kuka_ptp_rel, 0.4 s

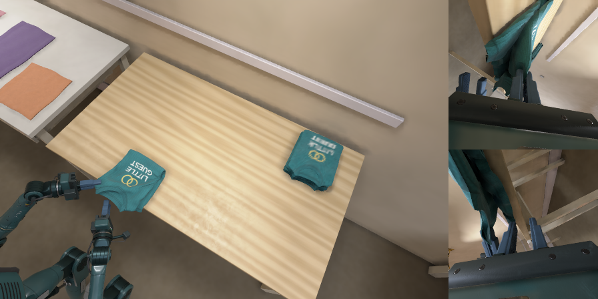R joints -7 7 -24 118 -155 35 78, 448 -5 788, 75 61 -25, -30 -2 -95, 24. L joints 11 15 -18 119 -136 52 87, 498 43 869, 66 -69 -28, 39 1 92, 4. Torso joints 298. Base. Camera 414 -539 1844, 42 19 -89, 47 -88 3

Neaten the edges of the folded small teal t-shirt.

R: PTP_REL {A1 2.22, A2 -0.45, A3 -1.58, A4 -3.54, A5 2.77, A6 -2.96, A7 -3.32}
L: PTP_REL {A1 1.63, A2 1.89, A3 0.19, A4 -1.62, A5 6.80, A6 -0.95, A7 -3.71}
L: GRIP(1.4)
